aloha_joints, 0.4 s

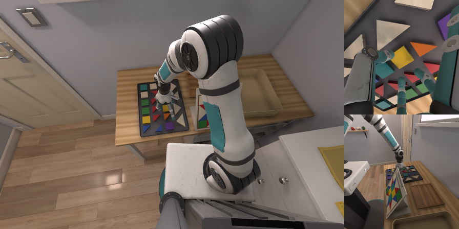R joints -32 34 114 0 32 -69, 468 251 54, 0 0 -100, -19 98 0, 59, tips 0 -37 146, 113 -36 129, 22 30 147, -22 30 147, -113 -36 129. Torso joints 671. Base. Camera 5 191 817, 46 2 -89, 4 -100 0
[-0.552, 0.595, 1.990, -0.008, 0.556, -1.202, 0.37, 0.000, -0.037, 0.146, 0.113, -0.036, 0.129, 0.022, 0.030, 0.147, -0.022, 0.030, 0.147, -0.113, -0.036, 0.129, 0.671, 0.000, 0.000, 0.000]

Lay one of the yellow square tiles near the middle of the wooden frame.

[-0.548, 0.612, 1.990, 0.006, 0.536, -1.218, 0.37, 0.000, -0.038, 0.147, 0.113, -0.036, 0.129, 0.022, 0.031, 0.147, -0.022, 0.031, 0.147, -0.113, -0.036, 0.129, 0.672, 0.000, 0.000, 0.000]
